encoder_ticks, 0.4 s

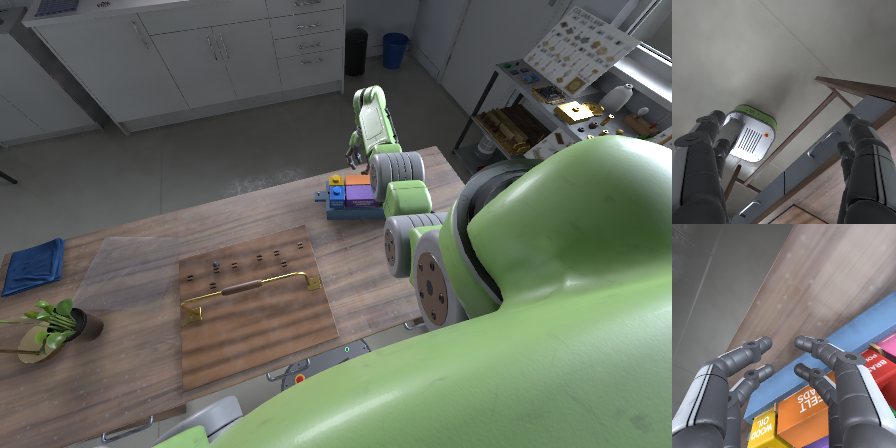R joints 25 38 30 21 146 108 -83, 605 -438 79, 0 1 -100, -92 -40 0, 24, tips 18 -20 147, 18 20 147, -18 20 147, -18 -20 147. L joints 93 -19 70 59 124 143 -122, 64 596 124, 0 0 -100, 89 45 0, 126, tips 18 74 147, 18 -74 147, -18 -74 147, -18 74 147. Torso joints 812. Base. Head -30 60. Camera 91 -33 782, 43 -25 -87, -50 -87 0
2330,2482,2384,2285,3709,3272,1108,24,18,-20,147,18,20,147,-18,20,147,-18,-20,147,3102,1836,2849,2716,3456,3677,657,126,18,74,147,18,-74,147,-18,-74,147,-18,74,147,812,0,0,2048,1707,2730

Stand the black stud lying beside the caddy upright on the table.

2343,2441,2419,2282,3712,3255,939,24,18,-20,146,18,20,147,-18,20,147,-18,-20,147,3102,1836,2849,2716,3456,3677,657,126,18,74,147,18,-74,147,-18,-74,147,-18,74,147,812,0,0,2048,1707,2730
